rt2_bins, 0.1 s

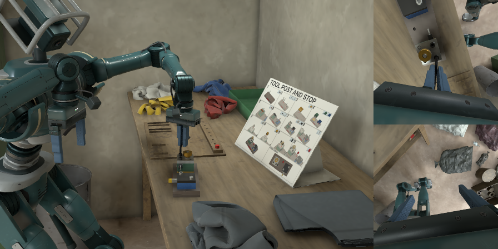R 289 -331 1059, 0 0 -100, 0 -100 0, 110. L 449 169 907, -1 0 -100, -97 25 1, 8. Base. Camera 857 -1369 1519, -24 92 -32, 97 25 0

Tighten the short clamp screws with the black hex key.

0 128 128 128 128 128 128 0 126 128 128 128 128 146 243 128 128 128
